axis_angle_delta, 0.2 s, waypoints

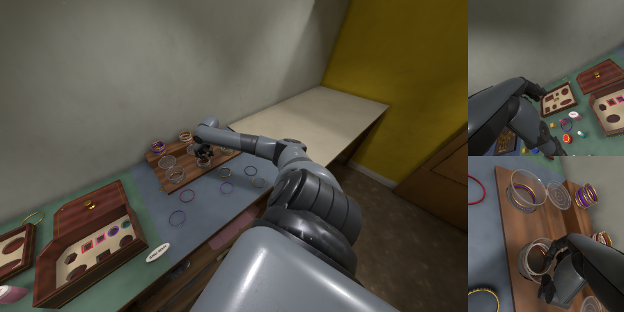R 572 -478 54, -19 -31 -93, 88 37 -30, 4, tips 17 31 107, 25 61 109, 6 43 74, -13 40 66. L 537 273 383, 0 0 -100, -100 0 0, 96, tips 17 13 122, 29 -106 123, 6 -107 125, -18 -107 121. Base. Head -54 43. Camera 99 -67 630, 43 -59 -68, -81 -59 0

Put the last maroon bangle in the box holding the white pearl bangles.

right position: 0.0 0.0 0.4; gripper: 0.5; thumb: 0.0 0.0 0.0; index: -0.1 0.0 0.0; middle: 0.0 0.0 0.1; ring: 0.0 0.0 0.1
left position: 0.0 0.0 0.0
base: 0.0 0.0 0.0
